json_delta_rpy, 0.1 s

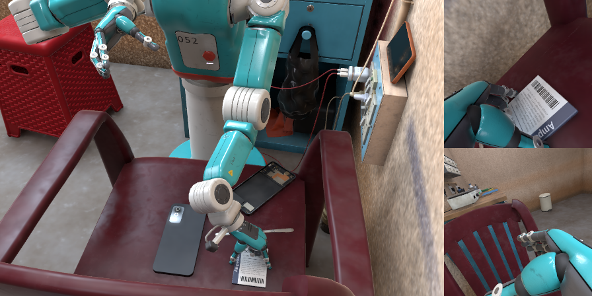R 445 6 825, 57 74 -36, 78 -62 -3, 63, tips 10 -8 81, 14 69 82, 3 70 83, -8 70 80, -19 69 68. L 486 199 428, 21 2 -98, 9 -100 0, 43, tips 10 5 82, 10 -66 83, 4 -29 46, -7 -27 41, -14 -26 37. Camera 904 251 1110, -72 -18 -68, -23 97 -1

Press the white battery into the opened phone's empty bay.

{"left": {"position": {"x": 0.5, "y": 0.0, "z": 3.4}, "grip": 0.41}}
